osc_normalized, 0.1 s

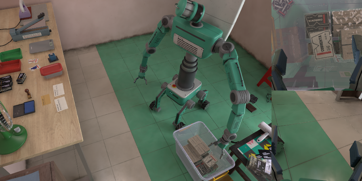R 249 -397 278, 76 59 -27, 62 -79 -1, 116. L 374 627 339, 42 -7 -90, -16 -99 0, 108. Base. Camera 1391 796 1960, -45 -50 -74, -74 67 0

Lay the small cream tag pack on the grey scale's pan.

[0.002, 0.000, -0.054, 0.000, 0.000, 0.000, -1.00, 0.001, -0.001, -0.055, 0.000, 0.000, 0.000, -0.86, 0.000, 0.000, 0.000]
